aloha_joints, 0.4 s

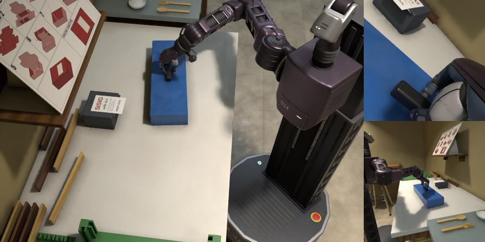R joints 102 126 -106 131 53 -64 49, 263 -479 80, 0 0 -100, 80 -60 0, 5, tips 13 27 104, 13 51 105, 6 38 53, -8 34 48, -18 34 44. Torso joints 594. Base. Camera 888 420 1196, -37 -48 -79, -79 61 0
[1.784, 2.197, -1.852, 2.286, 0.933, -1.117, 0.858, 0.06, 0.013, 0.027, 0.104, 0.013, 0.051, 0.105, 0.006, 0.038, 0.053, -0.008, 0.034, 0.048, -0.018, 0.034, 0.044, 0.594, 0.000, 0.000, 0.000]

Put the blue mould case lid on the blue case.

[1.781, 2.197, -1.841, 2.286, 0.942, -1.123, 0.854, 0.14, 0.013, 0.022, 0.105, 0.013, 0.056, 0.105, 0.006, 0.038, 0.052, -0.008, 0.034, 0.048, -0.018, 0.034, 0.044, 0.594, 0.000, 0.000, 0.000]
